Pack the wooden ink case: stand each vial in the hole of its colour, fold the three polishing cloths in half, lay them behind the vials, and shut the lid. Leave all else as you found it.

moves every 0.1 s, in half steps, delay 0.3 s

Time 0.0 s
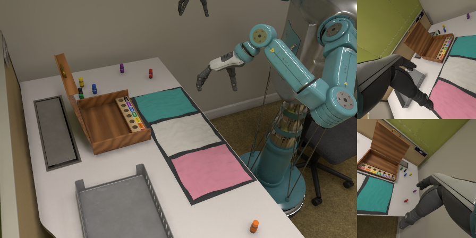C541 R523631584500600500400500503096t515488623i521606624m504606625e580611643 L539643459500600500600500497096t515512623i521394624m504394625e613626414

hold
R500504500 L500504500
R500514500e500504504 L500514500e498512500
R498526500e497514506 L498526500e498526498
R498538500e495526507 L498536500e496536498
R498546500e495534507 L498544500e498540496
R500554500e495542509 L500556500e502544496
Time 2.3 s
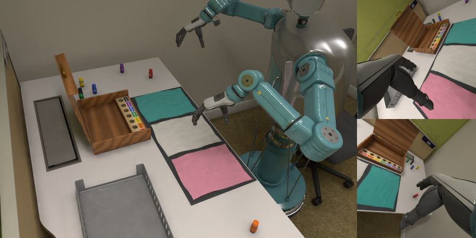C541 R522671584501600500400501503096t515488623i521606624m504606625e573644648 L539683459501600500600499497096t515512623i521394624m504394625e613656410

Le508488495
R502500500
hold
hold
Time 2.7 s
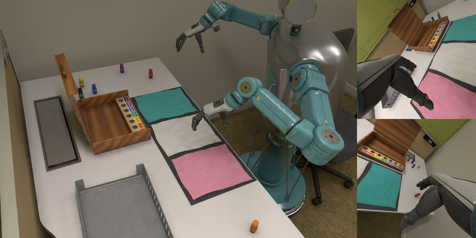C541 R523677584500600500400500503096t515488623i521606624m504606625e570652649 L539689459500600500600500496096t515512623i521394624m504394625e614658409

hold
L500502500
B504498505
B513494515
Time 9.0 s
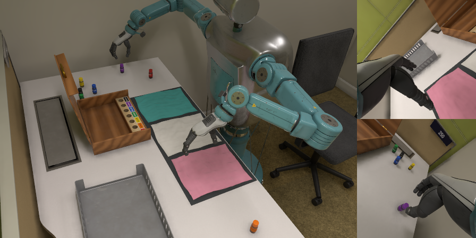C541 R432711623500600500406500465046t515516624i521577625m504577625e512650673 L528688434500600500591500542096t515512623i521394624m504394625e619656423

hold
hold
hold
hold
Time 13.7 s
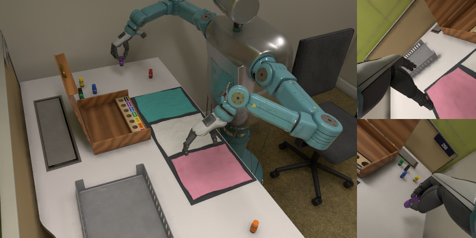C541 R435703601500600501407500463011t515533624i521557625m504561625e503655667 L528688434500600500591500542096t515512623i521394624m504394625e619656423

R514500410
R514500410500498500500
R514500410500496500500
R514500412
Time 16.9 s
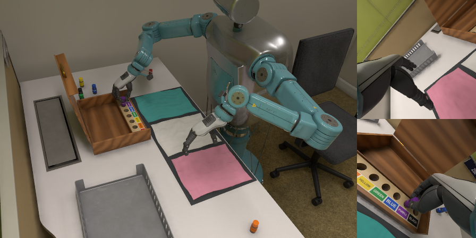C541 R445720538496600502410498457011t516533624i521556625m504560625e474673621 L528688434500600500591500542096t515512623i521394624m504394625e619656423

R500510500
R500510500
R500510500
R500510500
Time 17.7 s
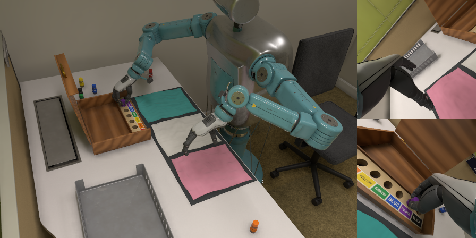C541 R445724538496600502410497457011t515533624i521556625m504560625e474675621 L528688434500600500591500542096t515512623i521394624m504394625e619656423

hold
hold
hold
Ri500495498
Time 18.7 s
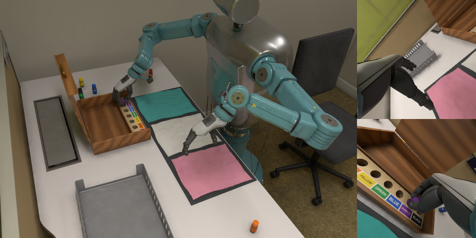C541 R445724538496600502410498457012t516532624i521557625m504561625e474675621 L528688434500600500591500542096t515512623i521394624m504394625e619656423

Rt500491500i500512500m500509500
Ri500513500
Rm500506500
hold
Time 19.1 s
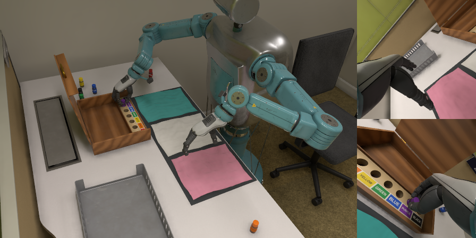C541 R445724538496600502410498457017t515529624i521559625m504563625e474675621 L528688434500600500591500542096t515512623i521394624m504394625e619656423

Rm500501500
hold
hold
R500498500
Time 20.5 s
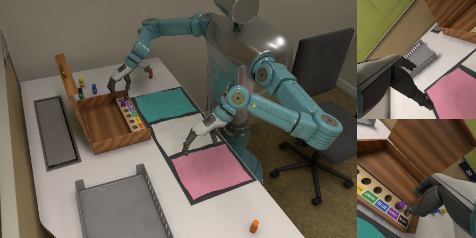C541 R441710541497600502409498458036t515522624i521572625m504572625e473668624 L528688434500600500591500542096t515512623i521394624m504394625e619656423

R431500555498504499500
R431500555499504498500
R432500553501504498500
R434500551500504500500
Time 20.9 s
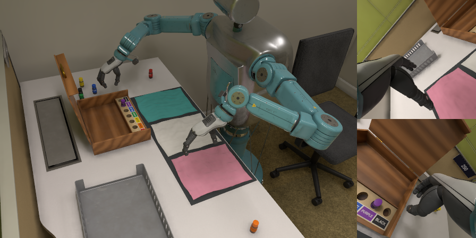C541 R427709552498600501408499461036t515522624i521572625m504572625e475666631 L528688434500600500591500542096t515512623i521394624m504394625e619656423

R440502547498504499500
R446506542
R459520532500502500500
R473532521500502500500
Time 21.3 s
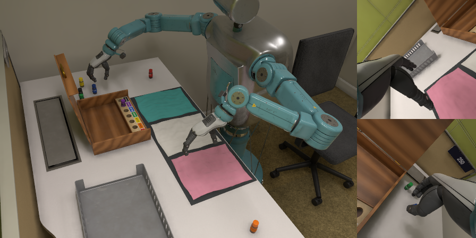C541 R413709563500600501407500463036t515522624i521572625m504572625e476665633 L528688434500600500591500542096t515512623i521394624m504394625e619656423

R486538512
R494534505
R500530500
R500522500
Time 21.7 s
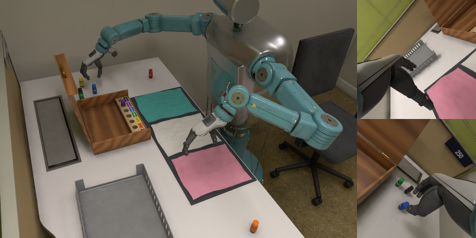C541 R404712570501600500406501465036t515522624i521572625m504572625e476666633 L528688434500600500591500542096t515512623i521394624m504394625e619656423

R500512500
hold
hold
hold
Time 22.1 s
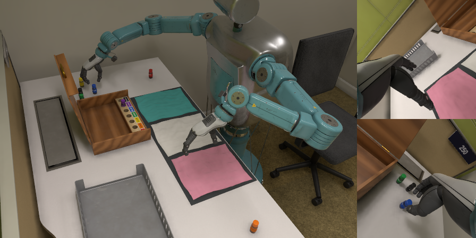C541 R403719571500600500406500465036t515522624i521572625m504572625e476668632 L528688434500600500591500542096t515512623i521394624m504394625e619656423

R502508499
R503518497
R502524499
R500522500499502502500
R501520498
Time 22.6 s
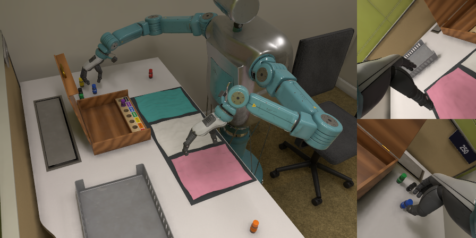C541 R403720571500600500406500465036t515522624i521572625m504572625e476669632 L528688434500600500591500542096t515512623i521394624m504394625e619656423

R501518498500500500500
R500512500
hold
hold
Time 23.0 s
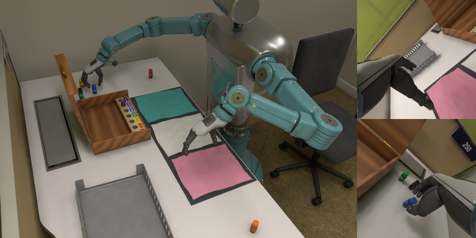C541 R403724571500600500406499466036t515522624i521572625m504572625e477671632 L528688434500600500591500542096t515512623i521394624m504394625e619656423

hold
Rt500505500i500496500m500495500
hold
Rt500505500i500496500m500495500
Rt500504500i500496500m500495500
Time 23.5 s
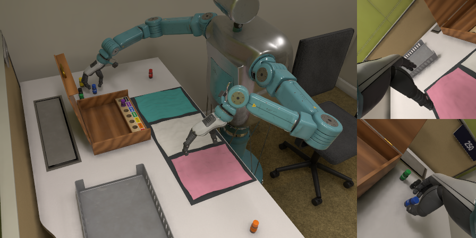C541 R403726571500600500406500466035t515522624i521572625m504572625e477671632 L528688434500600500591500542096t515512623i521394624m504394625e619656423

Rt500504500i500496500m500495500
Rt500504500i500496500m500495500
Rt500504500i500495500m500495500
Rt499504500i500496500m500495500
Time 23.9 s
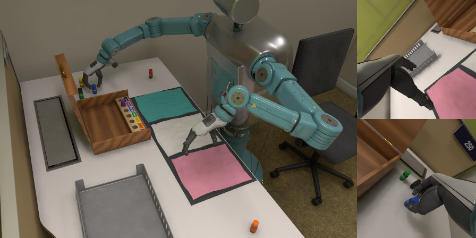C541 R403726571500600500406500466023t516528624i521567625m504565625e477671632 L528688434500600500591500542096t515512623i521394624m504394625e619656423

Rt499499500i500495500m501500500
Ri500495500m500501500
Ri500495500
Ri500495500
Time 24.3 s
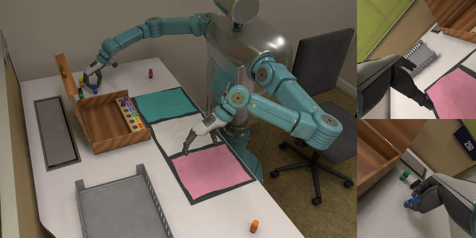C541 R403726571500600500406500466015t515531625i521561625m504560626e477671632 L528688434500600500591500542096t515512623i521394624m504394625e619656423

Ri500494500
Ri500494500
Rt500504499i500498499m500498499
Rt501509498i500497498m500496499
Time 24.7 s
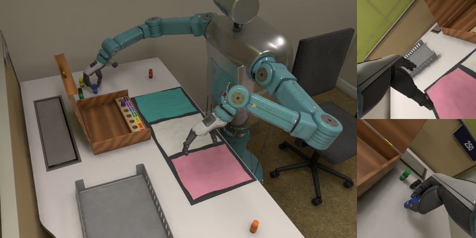C541 R403726571500600500406500466014t515529624i521556626m504561626e477671632 L528688434500600500591500542096t515512623i521394624m504394625e619656423

hold
Rt500505499
Rt500505499i500498499m501495498
Rt500506499
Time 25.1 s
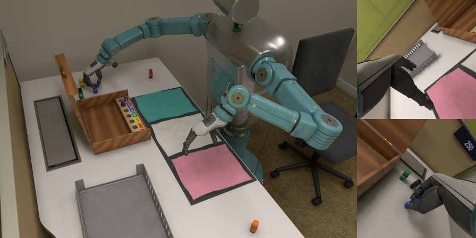C541 R403726571500600500406500466008t515533624i521551624m504561625e477671632 L528688434500600500591500542096t515512623i521394624m504394625e619656423

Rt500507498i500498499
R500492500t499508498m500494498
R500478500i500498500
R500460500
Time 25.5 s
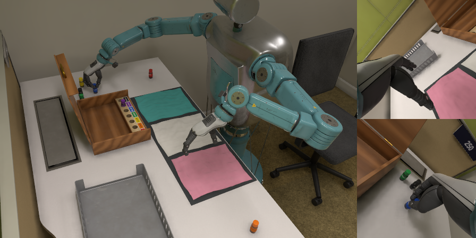C541 R403726571500600500406500466006t516534624i521550624m504560626e477671632 L528688434500600500591500542096t515512623i521394624m504394625e619656423

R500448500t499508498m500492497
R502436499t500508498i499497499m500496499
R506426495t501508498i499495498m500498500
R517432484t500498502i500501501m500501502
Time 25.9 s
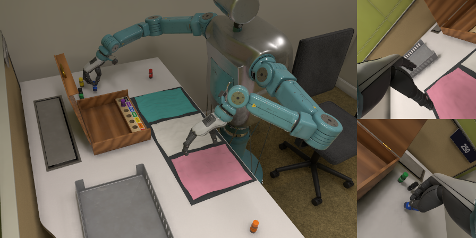C541 R403720571500600500406500466000t515538623i521549624m504556624e476669632 L528688434500600500591500542096t515512623i521394624m504394625e619656423

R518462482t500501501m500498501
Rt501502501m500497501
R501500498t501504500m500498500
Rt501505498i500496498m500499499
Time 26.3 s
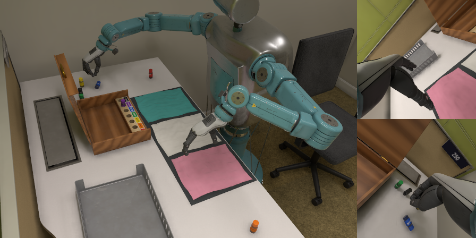C541 R406706568500600500406500466000t514539624i521551625m504554625e475664633 L528688434500600500591500542096t515512623i521394624m504394625e619656423

Rt501506498m500499499
Rt500497501i500507502m500495495
Rt500481503i500525504m501488481
Rt498462502i496542501m502488463
Rt501456499i496539498m502496462
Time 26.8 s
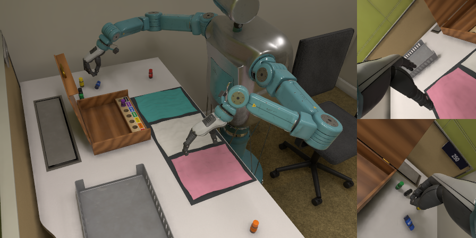C541 R406706568500600500406500466000t515541624i521551625m504551624e475664633 L528688434500600500591500542096t515512623i521394624m504394625e619656423

Rt501468497i495530495m501504472
Rt501480496
Ri498507498
Ri499502499
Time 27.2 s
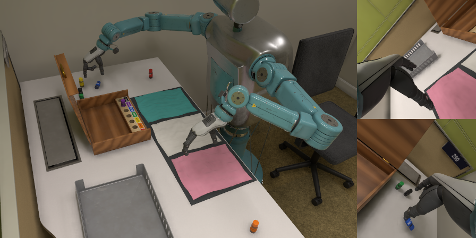C541 R406706568500600500406500466058t515497626i517598626m506541579e475664633 L528688434500600500591500542096t515512623i521394624m504394625e619656423

R499500502t500506501i499496501m500501499
R500502508496504499500t500511501i499491501
R499506516490508499500t500512501i500488501
R497508524488510498500t500512500i500493499
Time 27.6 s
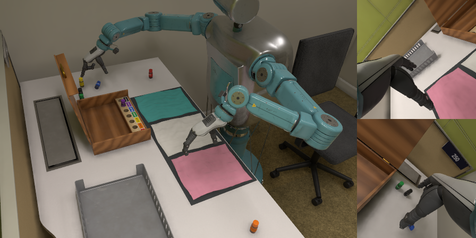C541 R406706568500600500406500466070t515488623i516604624m506543575e475664633 L528688434500600500591500542096t515512623i521394624m504394625e619656423

R497508530486512498500t500511500i500496498
R497508530484514497500t500511500i500494499
R497510532484514497500t500511500i500489500
R497510532484514497500t500510500i500488500
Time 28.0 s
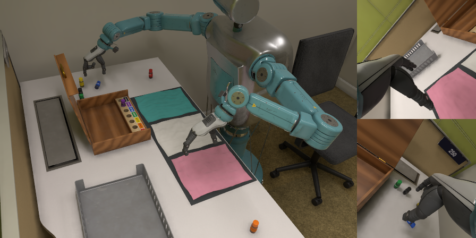C541 R406707572501600493404499471048t515504625i515590626m506544574e477664636 L528688434500600500591500542096t515512623i521394624m504394625e619656423

R497510530484514497500t500504500i500493500
R497510530484514497500t500503500i500497500
R499510531484514497500t500499500i500497500
R497510530484514497500t500503500i500496500
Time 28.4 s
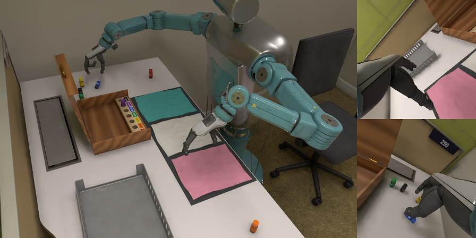C541 R405709578501598481402498482030t515516625i515578625m506544574e480665642 L528688434500600500591500542096t515512623i521394624m504394625e619656423

R497514530482512497500
R497516530482512497500t500501500i500499500
R499520531482512499500t500502500i500498500
R500524529482512499500t500501500i500499500
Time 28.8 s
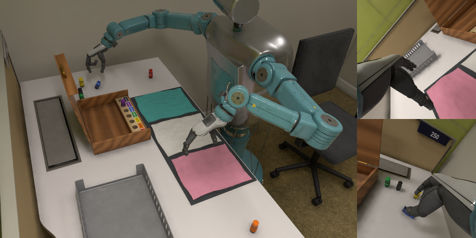C541 R404711584501595469400498492026t515518625i515574625m506544574e484666648 L528688434500600500591500542096t515512623i521394624m504394625e619656423

R499530525482510499500
R499538523482506499500
R501542517482502499500
R500542515485502500500
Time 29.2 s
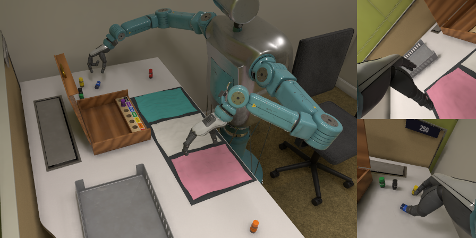C541 R404715590499590457400499501024t515520625i515573625m506544574e488667652 L528688434500600500591500542096t515512623i521394624m504394625e619656423

R501536511487502500500
R500530506489500501500
R501522504494500500500
hold
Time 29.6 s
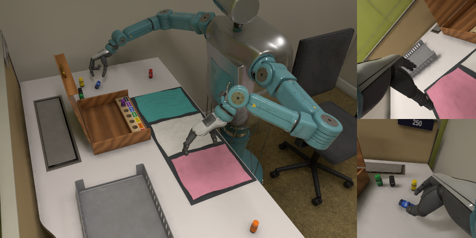C541 R404724593498584446400500503023t515520625i515573625m506544574e491669654 L528688434500600500591500542096t515512623i521394624m504394625e619656423

hold
hold
R501502498t500501500
R501506498t500505499i500495499
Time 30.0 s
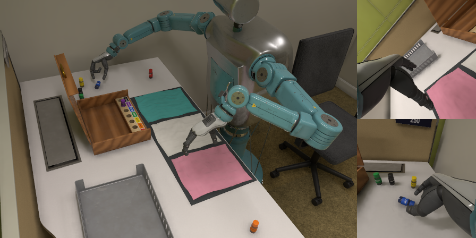C541 R404727593498582443400500503023t515520625i515573625m506544574e491671655 L528688434500600500591500542096t515512623i521394624m504394625e619656423

R500510500t500503500i500497500
R500512500t500505499i500496499
R499512498t499500500i500500501
R499512498i500501500
R500512500t500499500
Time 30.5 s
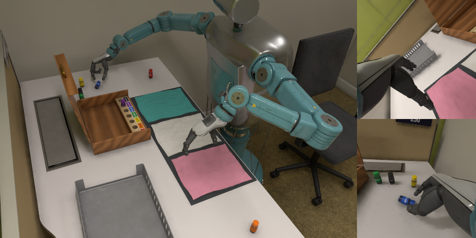C541 R404729593498582443400500503019t515523624i515570625m506544574e491672654 L528688434500600500591500542096t515512623i521394624m504394625e619656423

R500512500
R500512500
R500512500
R500512500
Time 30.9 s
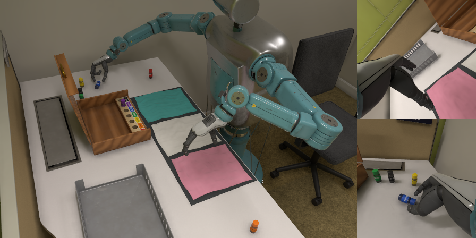C541 R404731593498582443400500503019t515524624i515570625m506544574e491673653 L528688434500600500591500542096t515512623i521394624m504394625e619656423

R500512500
R500508500
hold
hold
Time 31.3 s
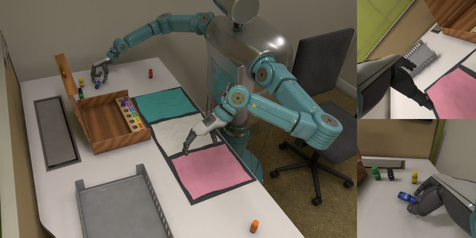C541 R404734593498582443400500503019t515524624i515570625m506544574e491674653 L528688434500600500591500542096t515512623i521394624m504394625e619656423

Rt500502500i500499500
Rt500504500i500496500
hold
Rt500503500i500496500
Rt500503500i500496500
Rt500503500i500496500
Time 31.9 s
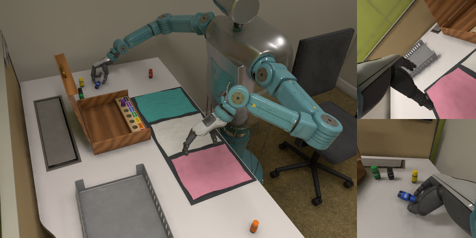C541 R404735593498582443400500503015t515526624i516568625m506544574e491675652 L528688434500600500591500542096t515512623i521394624m504394625e619656423

Rt500503500i500496500
Rt500503500i500496500
Rt500503500i500496500
Rt500501500i500498500
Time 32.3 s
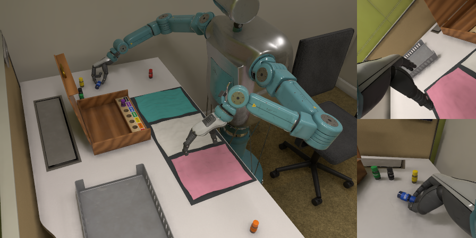C541 R404735593498582443400500503009t515530624i516564625m506544574e491675652 L528688434500600500591500542096t515512623i521394624m504394625e619656423

Rt500505498i501495498m500500498
Rt500508498i501492497m500500497
Rm500500497
Rt501509498i501492498m500500497
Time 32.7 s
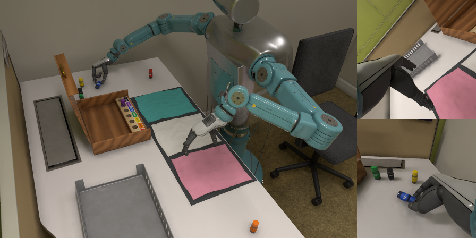C541 R404735593498582443400500503008t515530624i515562626m506544574e491675652 L528688434500600500591500542096t515512623i521394624m504394625e619656423

Rm500500497
Rm500500497
Rt501508498m500500497
R500498500t501510497i501490497m500500497
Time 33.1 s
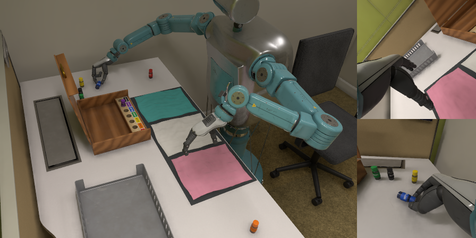C541 R404735593498582443400500503006t515532624i516561625m507544570e491675652 L528688434500600500591500542096t515512623i521394624m504394625e619656423

R500484500t501512496i502489496m500500497
R500466500i502488496m500500497
R501448498t501512497i502487496m500500497
R504438495504498501500m500501498
R509440484512496502500
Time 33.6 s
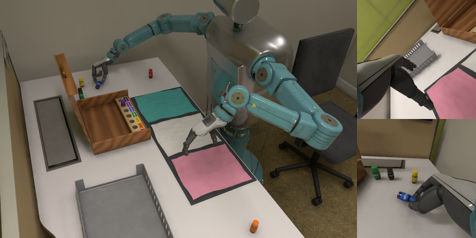C541 R404734593498582443400500503006t515532624i515561625m507544566e491674653 L528688434500600500591500542096t515512623i521394624m504394625e619656423

R516448475523492501500
R519460470527492502500
R519472470526492504500
R519480470527492502500
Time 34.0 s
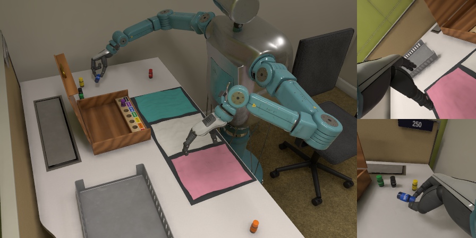C541 R405722592498584446400499502006t515532624i516561625m507545563e491669655 L528688434500600500591500542096t515512623i521394624m504394625e619656423

R519482470527490502500
R520482468527490502500
R520482468527490502500
R519482470526492504500
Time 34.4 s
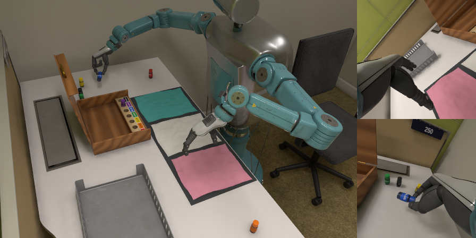C541 R410715585500594466400498495006t515532624i515561625m507545563e488667652 L528688434500600500591500542096t515512623i521394624m504394625e619656423

R520484468526492504500
R521484467526492504500
R521484467526490504500
R523486465526490504500e477490466
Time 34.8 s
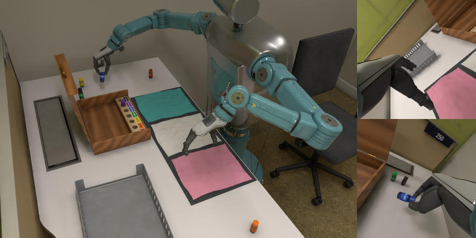C541 R413712580499598482401497488006t515532624i515561625m507545563e485667649 L528688434500600500591500542096t515512623i521394624m504394625e619656423

R523488465526490504500
R524488463525490506500
R526488462525492506500
R527490460527490506500
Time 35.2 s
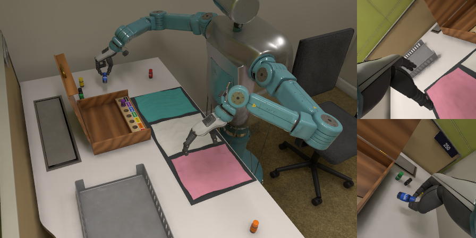C541 R418709574497600502402497481006t515532624i515561625m507545563e480666642 L528688434500600500591500542096t515512623i521394624m504394625e619656423

R527492460527490508500
R529494459525490508500
R532496457523490507500
R532498455522488509500
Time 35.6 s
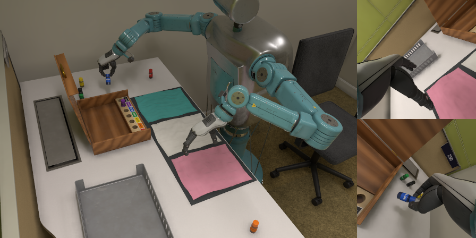C541 R423706567492598520403497474006t515532624i515561625m507545563e475665633 L528688434500600500591500542096t515512623i521394624m504394625e619656423

R531498453524488509500
R533500452524488509500e487488440
R533500452524488509500e487478438
R533498453522488509500e490472436
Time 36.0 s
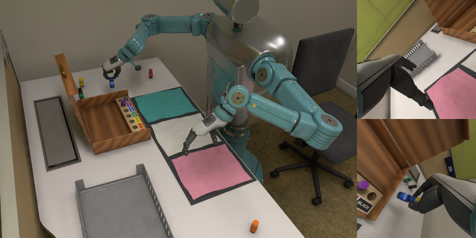C541 R429705558483592536406496466006t515532624i515561625m507545563e472664622 L528688434500600500591500542096t515512623i521394624m504394625e619656423

R533500453522488509500e493470433
R533500453522488509500e498470430
R532500455524488509500e503470428
R532500455524488509500e506470425
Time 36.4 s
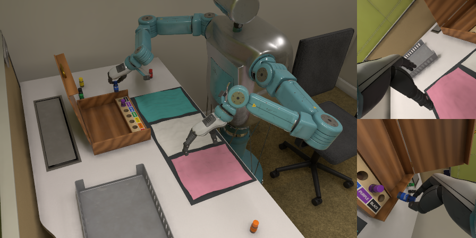C541 R436704549473583550410497457006t515532624i515561625m507545563e469660609 L528689434500600500591500542096t515512623i521394624m504394625e619656423

R533502453522490509500e510472424
R533508453520490508500e516476426
R530516457520490508500e520482427
R524532468515492507500e518492439
